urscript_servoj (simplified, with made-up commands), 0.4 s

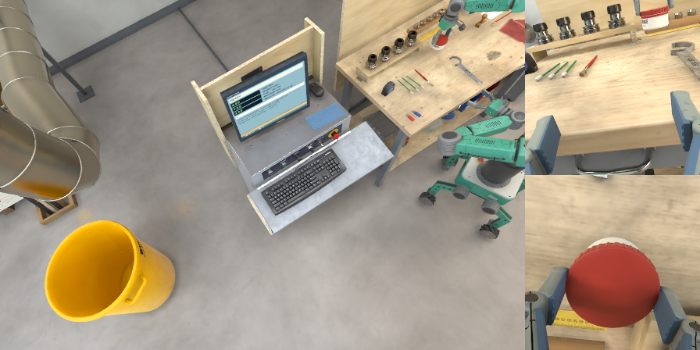R joints 124 3 18 48 -17 -77 37, 675 -244 186, 0 1 -100, 44 90 0, 75. L joints 68 11 76 142 -26 115 85, 360 -3 128, 95 -29 -8, -29 -96 0, 94. Torso joints 227. Base. Camera 471 1408 1545, 36 -27 -89, -79 -60 -14
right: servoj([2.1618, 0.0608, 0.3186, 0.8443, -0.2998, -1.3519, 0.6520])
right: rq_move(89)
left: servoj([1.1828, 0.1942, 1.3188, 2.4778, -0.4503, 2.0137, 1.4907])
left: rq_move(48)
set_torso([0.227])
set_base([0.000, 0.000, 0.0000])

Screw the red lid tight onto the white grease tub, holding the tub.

right: servoj([2.1189, 0.0631, 0.3047, 0.8814, -0.3047, -1.2662, 0.6543])
right: rq_move(115)
left: servoj([1.1831, 0.1936, 1.3177, 2.4784, -0.4517, 2.0145, 1.4908])
